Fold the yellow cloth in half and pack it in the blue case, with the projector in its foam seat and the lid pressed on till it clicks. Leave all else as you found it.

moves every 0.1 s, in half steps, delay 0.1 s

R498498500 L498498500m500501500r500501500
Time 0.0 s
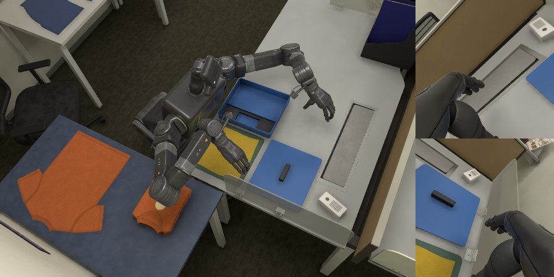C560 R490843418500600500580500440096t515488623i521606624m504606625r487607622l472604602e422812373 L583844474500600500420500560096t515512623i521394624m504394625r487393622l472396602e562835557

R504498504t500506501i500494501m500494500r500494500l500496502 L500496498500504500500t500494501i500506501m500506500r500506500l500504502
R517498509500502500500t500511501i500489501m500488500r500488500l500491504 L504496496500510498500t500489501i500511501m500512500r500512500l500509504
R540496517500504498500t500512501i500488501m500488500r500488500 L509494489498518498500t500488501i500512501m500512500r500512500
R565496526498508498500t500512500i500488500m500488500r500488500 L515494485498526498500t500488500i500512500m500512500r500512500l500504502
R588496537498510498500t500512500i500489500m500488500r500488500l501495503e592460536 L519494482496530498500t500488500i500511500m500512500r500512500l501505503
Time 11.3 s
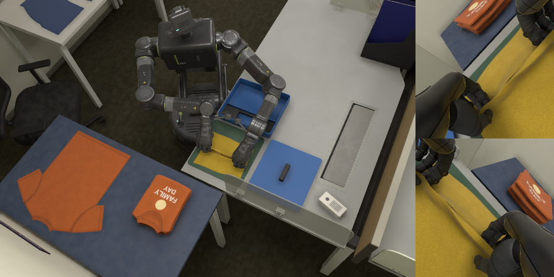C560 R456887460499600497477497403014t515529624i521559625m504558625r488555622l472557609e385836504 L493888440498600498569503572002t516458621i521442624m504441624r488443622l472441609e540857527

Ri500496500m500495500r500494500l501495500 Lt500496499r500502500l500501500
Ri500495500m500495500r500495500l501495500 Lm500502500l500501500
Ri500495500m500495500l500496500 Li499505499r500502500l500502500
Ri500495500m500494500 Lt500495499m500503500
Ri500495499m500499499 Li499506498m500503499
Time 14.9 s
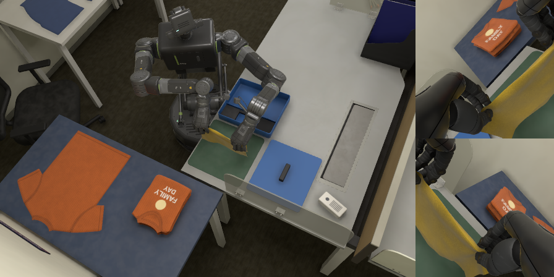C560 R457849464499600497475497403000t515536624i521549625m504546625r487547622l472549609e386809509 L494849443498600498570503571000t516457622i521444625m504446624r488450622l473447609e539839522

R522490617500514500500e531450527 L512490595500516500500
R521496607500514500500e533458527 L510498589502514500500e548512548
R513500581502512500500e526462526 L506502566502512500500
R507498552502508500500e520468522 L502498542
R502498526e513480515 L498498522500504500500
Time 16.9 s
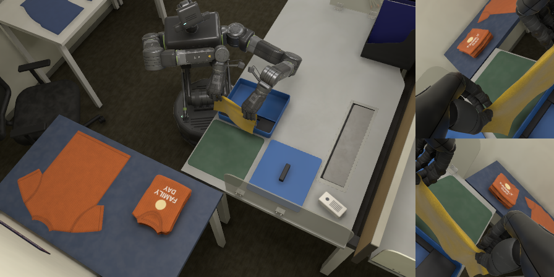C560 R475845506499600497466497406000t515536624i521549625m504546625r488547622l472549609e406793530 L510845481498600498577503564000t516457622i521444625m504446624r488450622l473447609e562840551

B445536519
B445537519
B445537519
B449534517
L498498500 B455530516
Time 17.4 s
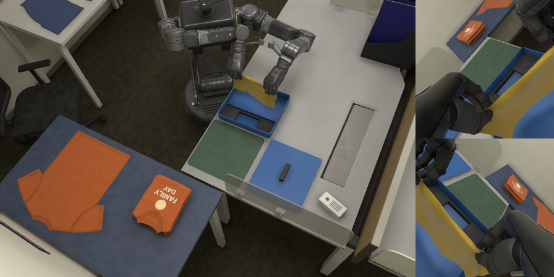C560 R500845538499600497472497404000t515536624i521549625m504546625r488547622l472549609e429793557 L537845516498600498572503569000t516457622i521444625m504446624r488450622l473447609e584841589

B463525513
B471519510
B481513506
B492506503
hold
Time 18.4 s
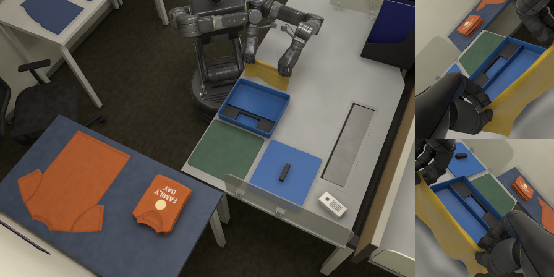C560 R515845559500600497476497403000t515536624i521549625m504546625r488547622l472549609e443793575 L553845539498600498569503572000t516457622i521444625m504446624r488450622l473447609e597841614

hold
hold
hold
hold
hold
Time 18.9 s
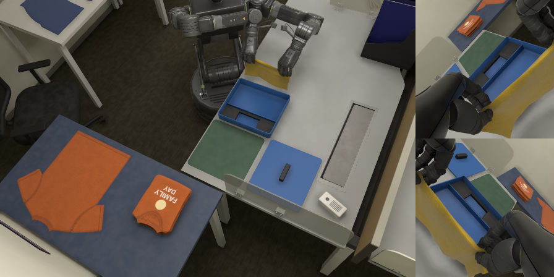C560 R516845559499600497476497403000t515536624i521549625m504546625r488547622l472549609e443793575 L553845539498600498569503572000t516457622i521444625m504446624r488450622l473447609e597841614

hold
hold
hold
hold
hold
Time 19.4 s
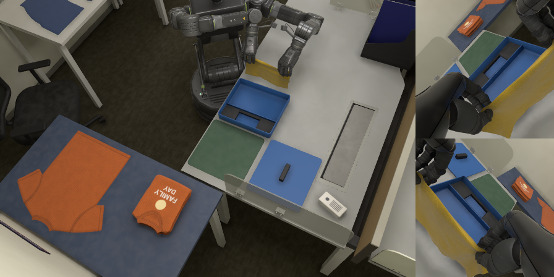C560 R516845559499600497476497403000t515536624i521549625m504546625r488547622l472549609e443793575 L553845539498600498569503572000t516457622i521444625m504446624r488450622l473447609e597841614

hold
hold
hold
hold
hold
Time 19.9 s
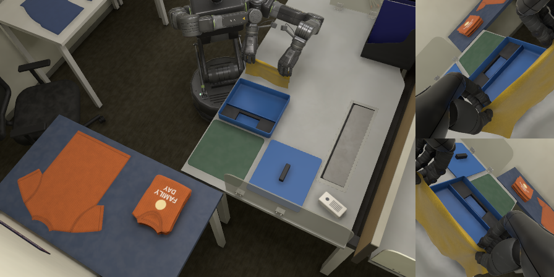C560 R516845559499600497476497403000t515536624i521549625m504546625r488547622l472549609e443793575 L553845539498600498569503572000t516457622i521444625m504446624r488450622l473447609e597841614

hold
R498510500 L498510500
R498524500 L498524500
R498546498 L498546498
R496562496 L495560494
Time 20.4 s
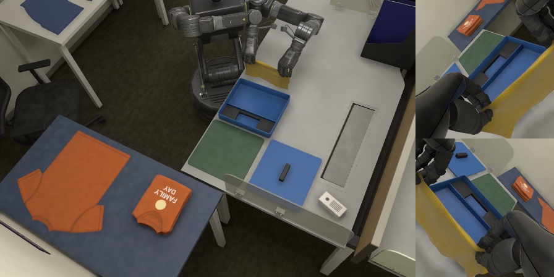C560 R516847559499600497476497403000t515536624i521549625m504546625r488547622l472549609e443794575 L553848539498600498569503572000t516457622i521444625m504446624r488450622l473447609e597842615

R491566485 L491566485
R484558473e489552469 L484558473
R474544458e477550468 L474544460e489516489
R470534450e469552467 L470532450e473514462
R467528447e467546473 L469526448e468512459
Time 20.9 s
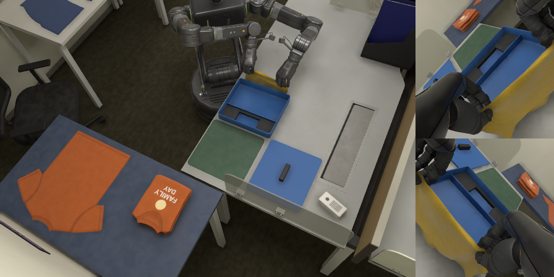C560 R513862554499600497476497403000t515536624i521549625m504546625r488547622l472549609e441804569 L550862534498600498569503572000t516457622i521444625m504446624r488450622l473447609e596848614

R470534450e470542477 L470532450
R472538454 L474536454
R476540460 L474540458
R477542462 L474542460
R476542460 L477540462
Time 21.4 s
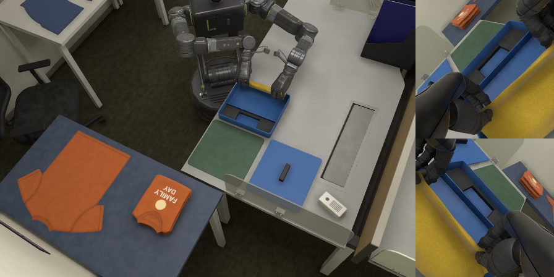C560 R506871542499600498476497403000t515536624i521549625m504546625r488547622l472549609e434813563 L543871521498600499569503572000t516457622i521444625m504446624r488450622l473447609e588851605

R477534464 L477534464
R477528466 L479526466
R479522468 L479522468
R479520468 L479518468
R481516472 L481516472
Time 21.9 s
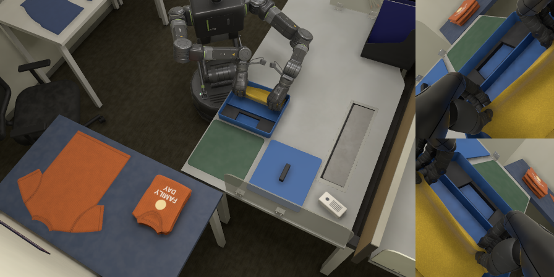C560 R501880532499600498476497403000t515536624i521549625m504546625r488547622l472549609e429819561 L538880512498600498569503572000t516457622i521444625m504446624r488450622l473447609e581854599

R484512477 L486512477498500498500
R491506487 L491506489
hold
R498498502
L498496502
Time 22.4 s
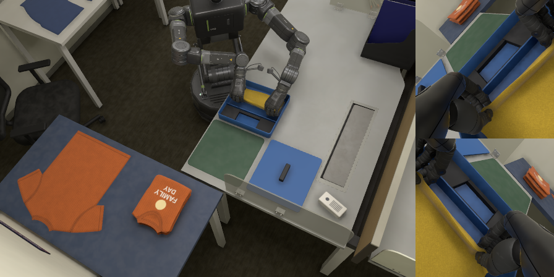C560 R498883527499600497476497403000t515536624i521549625m504546625r488547622l472549609e427821560 L536883507498600498569503572000t516457622i521444625m504446624r488450622l473447609e577854595

hold
hold
Rt501512496i499493497m500498498r500502500l500501500 Lt500494498i499507498m500501500r500498500l500499500
Rt500504499i500502500m500506500r500508500l499505500 Lt500501500i499501499m500496501r500493500l499494500
Rt500496500i500512501m500514500r500515500l499513501 Lt499510501i500494499m500491501r500486501l498489500
Rt500492500i500515500r500515500l500514500 Lt499513502i500491500m500489501r500490500l500491500
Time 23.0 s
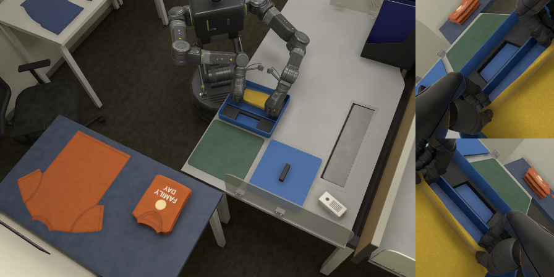C560 R498883527499600497476497403000t515537624i521551625m504550625r487552622l472552609e427821560 L535883507498600498569503572000t516458623i521444625m504444624r488446622l472444609e577854595

Rt500491501i500514500m500512501 Lt499512502r500492499l500492500
Rt500495501i500507500r500505500l501507499 Lt500506501r500496499l501495500
Ri500502500m500504500 Li500499500
hold
R498492500t500501500i500499500 L498492502
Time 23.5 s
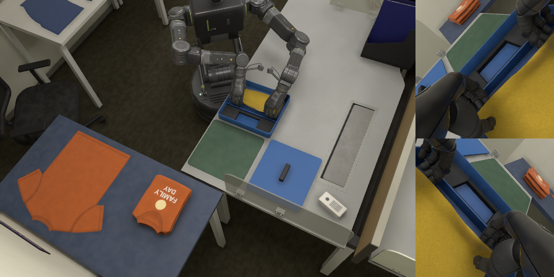C560 R498883527499600497476497403021t515528625i521565625m504564625r487565622l472567609e427821560 L536883507498600498569503572021t515471624i521435625m504435625r488435621l472433609e577854595

R498482500 L498482500
R498468500e502480504 L498468500
R498458502 L498456502
R501448506 L499448506
R503440510 L501438510
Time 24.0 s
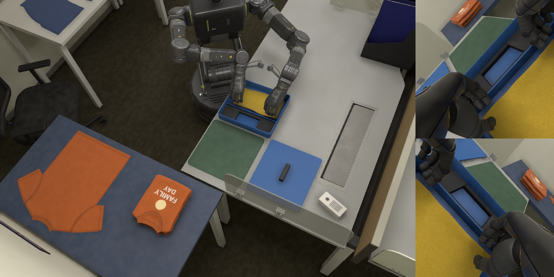C560 R498877527499600497476497403020t515529625i521564626m504565625r487565622l472567609e427817561 L536877507498600498569503572021t515471624i521435625m504435625r488435621l472433609e577852594

R503442512 L503442512
R503456510 L503454510
R501474508 L501474508
hold
hold
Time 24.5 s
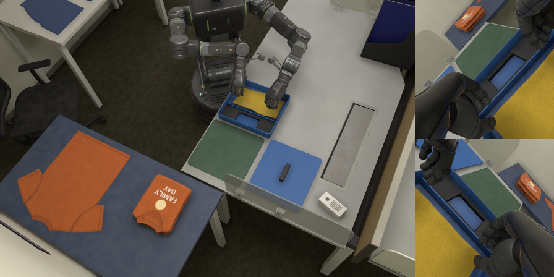C560 R499867529499600497476497403020t515529625i521564626m504565625r487565622l472567609e427812562 L536866509498600497569503572021t515471624i521435625m504435625r488435621l472433609e578847594

hold
L498496502
Lt500507502i500490501m500496501r500499500
Lt498528501i501467498m500479501r499488501l499495500
Lt499547493i500450490m500461496r499471500l498479499
Lt500550485i500450482m500449487r500453492l496462491
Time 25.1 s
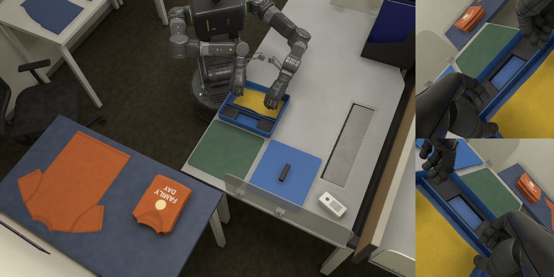C560 R499867529499600497476497403020t515529625i521564626m504565625r487565622l472567609e427812562 L536866509498600498569503572056t514489627i521413626m504421626r487427622l472430609e578847594

Lt499537483m500459485r501451484l495455481
Lt500520486i500484490l499468481
Lt501508492m500489492l502484487
Li500498498r500493495l503494494
R496496502 L500498502500498500500t501497503i500504503m500503503r500502502l503502502
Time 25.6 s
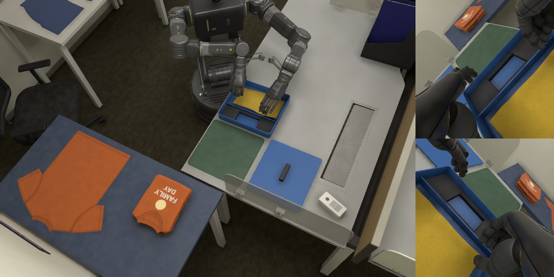C560 R499867529499600497476497403020t515529625i521564626m504565625r487565622l472567609e427812562 L536866509498600498569503572096t515536607i521370607m504372609r488373607l469380589e578847594

R486494505500498500500 L509498509500494500500i500506505m500504504r500504504l502503503
R473490510500496500500 L522498518500490500500t500496504m500504504r500505504e524500520
R449486518500492500500e442488499 L545496536500480500500t500496504i500505504m500505504r500504504
R428482524500488500500e422482503 L567494550500470500500t500496503i500504503
R412478530500486500500 L582496561500464500500t500497502
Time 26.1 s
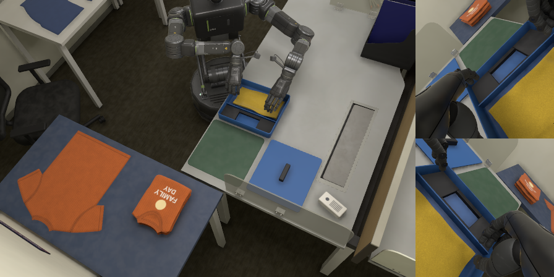C560 R493865531500600497480497402020t515529625i521564626m504565625r487565622l472567609e421811562 L543866513498600498562503579096t515530612i521377613m504377615r488377611l472383592e582847598

R404476532502486500500 L588496567500460500500t500499500m500501500r500501500
R403478535502486500500 L592498570502460500500t500493504i500505502m500503501
R402478533502484500500e390498526 L594498570502458502500t500499500i500499500m501500500
R402478533502484500500e391494536 L594496568502458502500t500496502i500502501m500502501
R400478533502484500500 L592496568502458500500t500490504i500506503m500503501
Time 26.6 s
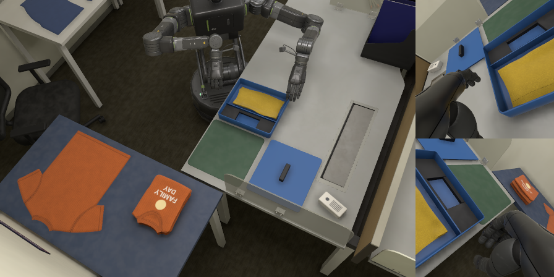C560 R470860539500600498493498400020t515529625i521564626m504565625r487565622l472567609e395808566 L566866529499600497531503595096t515525615i521380615m504380616r488378612l472383592e598848619

R403478535502484502500 L590494568502460500500t500502499i500499500m500499500
R401478535502484502500 L594498570502460500500
R402476533502486502500 L594498570502460500500m500497499
R404478532502486500500 L592496568502458500500
R406480532500486500500 L592496568502458500500
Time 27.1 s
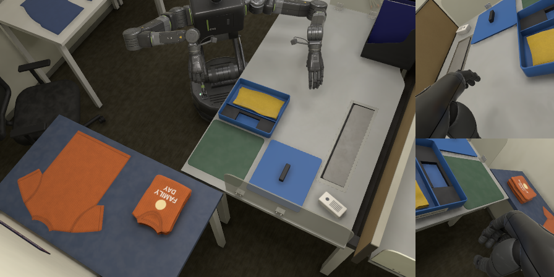C560 R446855548500600499506499400020t515529625i521564626m504565625r487565622l472567609e368811579 L589866546499600498497502600096t515527614i521379615m504379616r488378612l472383592e607844641

R414480532500486500500 L594496568500458500500
R436484524502490502500 L594496570500458500500
R459490514502494502500e465508541 L594496570502458500500
R480496506e486502519 L592498568502460500500
R492498503500498500500 L594498568502460498500
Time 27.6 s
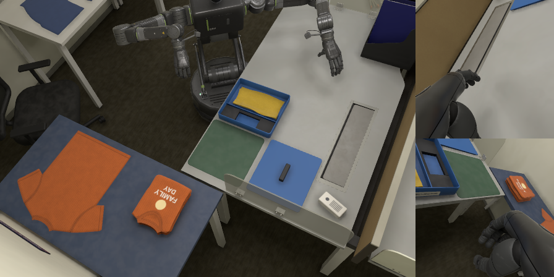C560 R430852553500600499515499401020t515529625i521564626m504565625r487565622l472567609e351817595 L613865563499600498461501592096t515527614i521379615m504379616r488378612l472383592e609836661

L592498568502458498500
L592494568502458500500
L586496565500462500500
L577496559500466500500e493486531
L558498545500474500500
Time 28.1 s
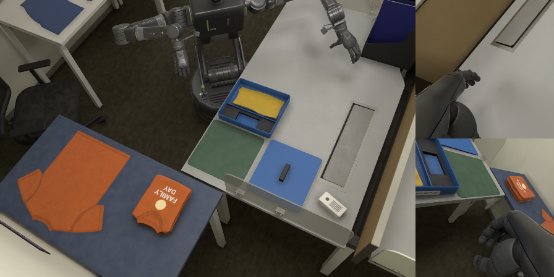C560 R430852554500600500516500401020t515529625i521564626m504565625r487565622l472567609e350817597 L636865579500600499433501574096t515527614i521379615m504379616r488378612l472383592e607829674

L536496527502482500500
L517498515
hold
L498496502
hold
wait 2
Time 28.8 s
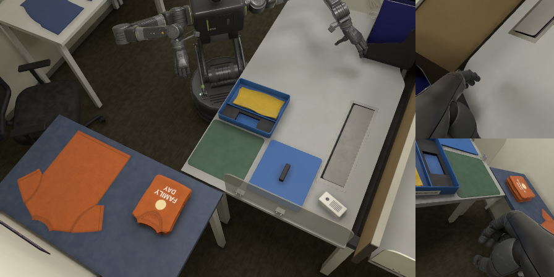C560 R430852553500600500516500401020t515529625i521564626m504565625r487565622l472567609e350817596 L643865584500600500425500566096t515527614i521379615m504379616r488378612l472383592e606828677

hold
B503499499
R498498502 B509496498
B516493496
B523490494
B529487492
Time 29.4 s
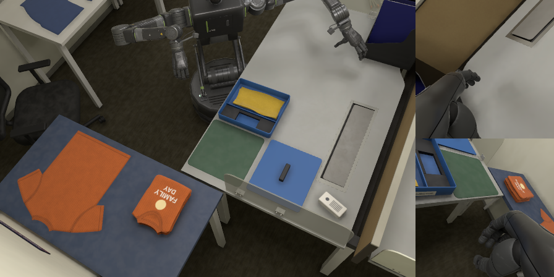C560 R428851550500600499515499401020t515529625i521564626m504565625r487565622l472567609e348817594 L641865578500600500425500567096t515527614i521379615m504379616r488378612l472383592e605828672

B534485491
B540482490
B545480489
B550478487
B554476486
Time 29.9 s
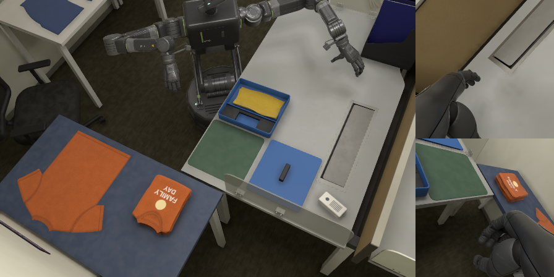C560 R418851529500600499511499401020t515529625i521564626m504565625r487565622l472567609e340817578 L631865550500600500428500569096t515527614i521379615m504379616r488378612l472383592e600828648

B558474485
B562472484
B564471483
B565471483
B568470482
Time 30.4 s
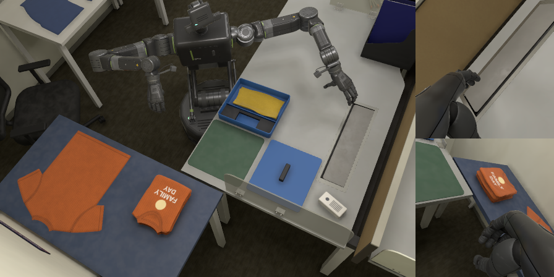C560 R400852499500600500505500400020t515529625i521564626m504565625r487565622l472567609e326817553 L614865507500600500432500573096t515527614i521379615m504379616r488378612l472383592e589828608

B569469482
B568469482
B567469483
B566470483
B564471483
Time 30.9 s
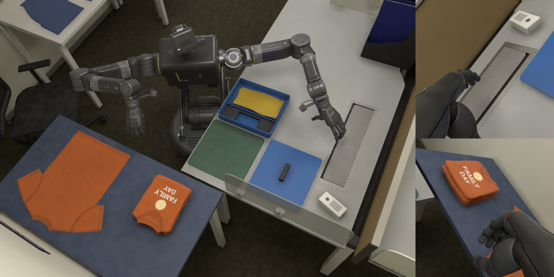C560 R377852466500600500499500400020t515529625i521564626m504565625r487565622l472567609e307817525 L592865460500600500437500578096t515527614i521379615m504379616r488378612l472383592e573828562

B562472484
B559474485
B555475486
B551477487
B547479488
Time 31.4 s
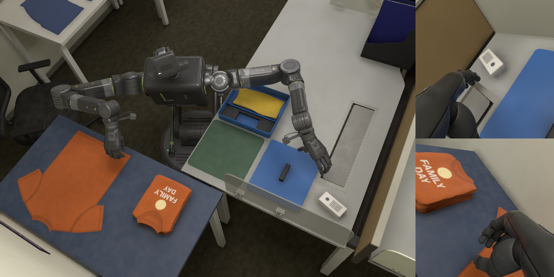C560 R356852438500600500493500400020t515529625i521564626m504565625r487565622l472567609e289817500 L570866421500600500441500581096t515527614i521379615m504379616r488378612l472383592e557828523

B541482489
B535485491
L500496504498500500500 B530487492
B524489494
B518492495
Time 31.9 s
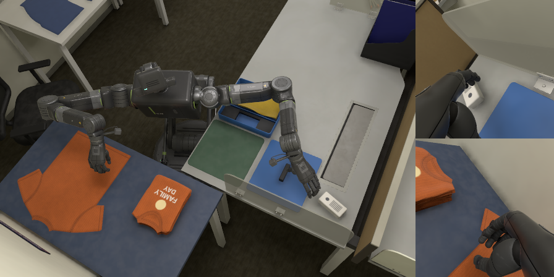C560 R342852422500600500490500401020t515529625i521564626m504565625r487565622l472567609e277817485 L556865397500600500444500583096t515527614i521379615m504379616r488378612l472383592e545827498

B511496497
hold
hold
hold
hold
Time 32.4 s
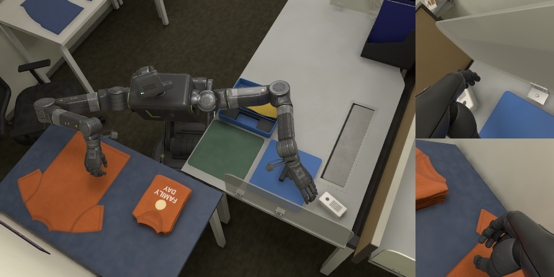C560 R340851419500600499489499401020t515529625i521564626m504565625r487565622l472567609e273817482 L553865392500600499445500583096t515527614i521379615m504379616r488378612l472383592e542827492

hold
hold
hold
hold
L510496499
